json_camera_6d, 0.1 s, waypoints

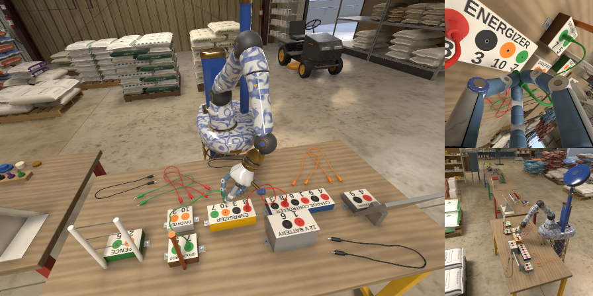R 15 181 742, -50 79 36, -82 -29 -49, 6, tips 0 -8 144, 12 4 146, -13 4 146. Base. Camera 714, -6 -80 -60
{"arm": {"position": [0.015, 0.181, 0.742], "rotation": [0.279, 0.542, -0.793, -0.821, -0.293, -0.489], "gripper": 0.006, "thumb": [0.000, -0.008, 0.144], "index": [0.012, 0.004, 0.146], "middle": [-0.013, 0.004, 0.146]}, "base": [0.000, 0.000, 0.000]}

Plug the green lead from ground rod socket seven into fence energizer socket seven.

{"arm": {"position": [0.095, 0.148, 0.780], "rotation": [0.640, 0.420, -0.643, -0.651, -0.149, -0.745], "gripper": 0.000, "thumb": [0.000, -0.006, 0.143], "index": [0.000, 0.002, 0.140], "middle": [-0.001, 0.002, 0.140]}, "base": [0.001, -0.001, 0.000]}
